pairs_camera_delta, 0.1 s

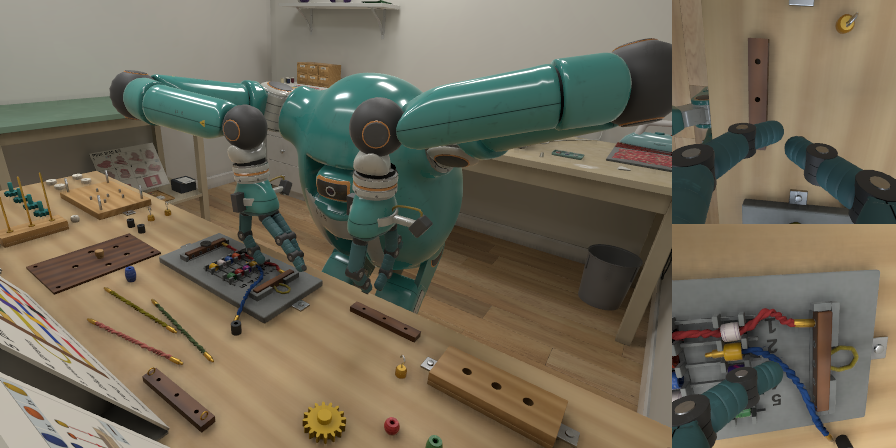R -132 62 764, 7 94 34, 79 15 -59, 85, tips 0 -9 144, 12 82 143, -12 103 128. L 51 86 634, -1 88 47, -61 37 -70, 48, tips 0 9 145, 12 -9 146, -12 -103 128. Base. Camera 434, 4 -91 -42

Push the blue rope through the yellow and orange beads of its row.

R: position x=+4 y=+11 z=-7 rotation rx=+0.2 ry=+0.1 rz=-0.1 grip=-1 thumb thumb_x=+0 thumb_y=+0 thumb_z=+0 index index_x=+0 index_y=+0 index_z=+0 middle middle_x=+0 middle_y=+0 middle_z=+0 | L: position x=+0 y=+0 z=+0 grip=+1 thumb thumb_x=+0 thumb_y=+0 thumb_z=+0 index index_x=+0 index_y=+0 index_z=+0 middle middle_x=+0 middle_y=+0 middle_z=+0 | base forward=+0 left=+0 turn_left=+0.0
